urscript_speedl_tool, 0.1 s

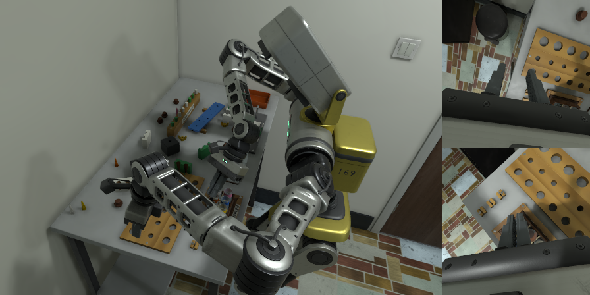R 19 709 640, -43 81 -41, -69 0 72, 4. L -159 662 478, -20 98 4, 21 0 98, 37. Base. Camera 833, 4 64 77, 100 -6 0

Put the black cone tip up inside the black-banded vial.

speedl(in_tool([-0.037, 0.003, 0.053, 0.00, 0.00, 0.00]), a=5) # right
rq_move(242) # right
speedl(in_tool([0.000, 0.000, 0.000, 0.00, 0.00, 0.00]), a=5) # left
rq_move(168) # left
set_base([0.000, 0.000, 0.00])
